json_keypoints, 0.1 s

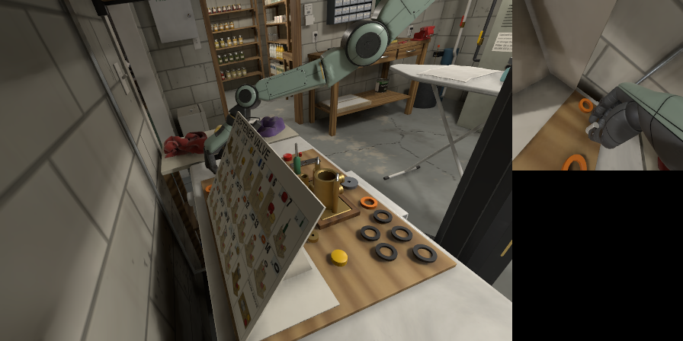R 800 133 52, 4 2 -100, 86 50 4, 8, tips 19 41 149, 31 68 150, 8 68 150, -14 48 80. Base. Camera 499 752 476, 24 -80 -55, -97 -20 -13
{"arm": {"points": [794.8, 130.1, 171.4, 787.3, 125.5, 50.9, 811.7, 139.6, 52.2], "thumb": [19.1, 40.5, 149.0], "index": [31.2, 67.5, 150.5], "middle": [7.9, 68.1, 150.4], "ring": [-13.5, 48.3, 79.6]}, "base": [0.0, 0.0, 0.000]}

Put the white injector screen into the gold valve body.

{"arm": {"points": [794.8, 130.1, 171.0, 790.8, 127.6, 50.7, 808.1, 137.6, 51.5], "thumb": [20.1, 51.6, 146.0], "index": [30.4, 65.9, 148.7], "middle": [7.9, 65.7, 148.8], "ring": [-13.5, 48.3, 75.6]}}
